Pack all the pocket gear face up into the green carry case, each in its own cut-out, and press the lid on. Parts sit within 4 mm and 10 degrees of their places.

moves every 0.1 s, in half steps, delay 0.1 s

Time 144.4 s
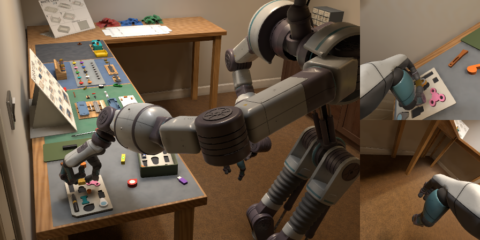C527 R576789671500600500430500572060t521518653i530598655m506598654e576652726 L420695522500600500593500536009t524464633i527424635m509444579e523609452

L498536497500494500500
L499538496
L498522497
L499512498
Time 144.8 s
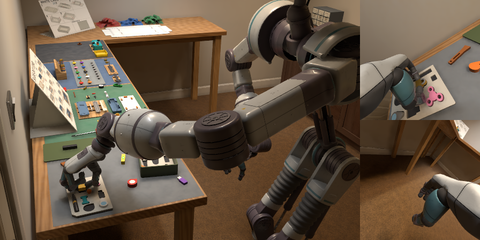C527 R576789671500600500430500572060t521518653i530598655m506598654e576652726 L419702521500600500592500539009t524464633i527424635m509444579e523613454

L501508502
hold
hold
L500502500
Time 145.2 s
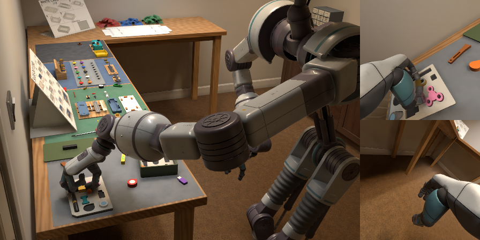C527 R576789671500600500430500572060t521518653i530598655m506598654e576652726 L419703521500600500592500539009t524464633i527424635m509444579e523614454

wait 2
L500504500e498494501
hold
L500504500500498500500
hold
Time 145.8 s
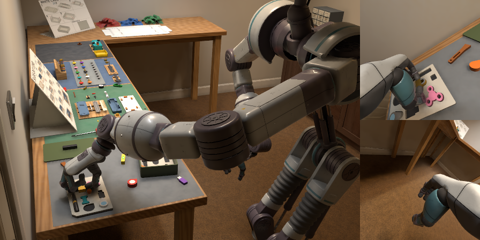C527 R576789671500600500430500572060t521518653i530598655m506598654e576652726 L419703521500600500592500539009t524464633i527424635m509444579e523613454

hold
L500500500
L500496500
L502496499
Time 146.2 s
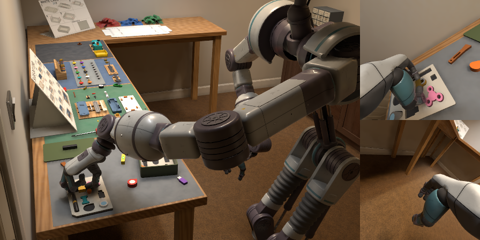C527 R576789671500600500430500572060t521518653i530598655m506598654e576652726 L419702521500600500592500540009t524464633i527423635m509444579e523613454

hold
L502500499
L500502500
L500504500t501496499i500504499
